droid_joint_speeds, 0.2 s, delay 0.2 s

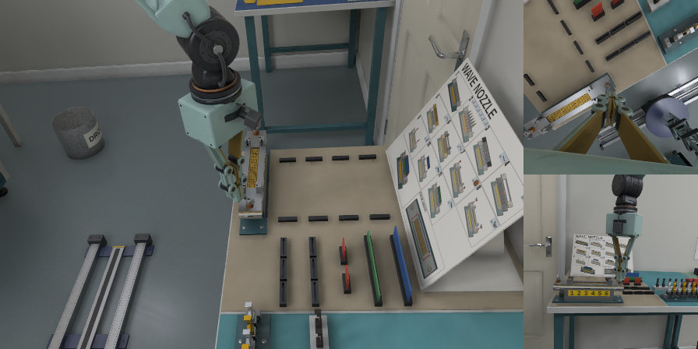R joints -25 44 104 -2 32 -115, 727 323 122, 1 -1 -100, -62 -78 1, 0. Torso joints 223. Camera 868 -335 766, -9 73 -67, 100 4 -9

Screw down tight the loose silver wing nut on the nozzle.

[0.00, -0.02, -0.01, 0.00, 0.03, 0.00, 1.00, 0.000]
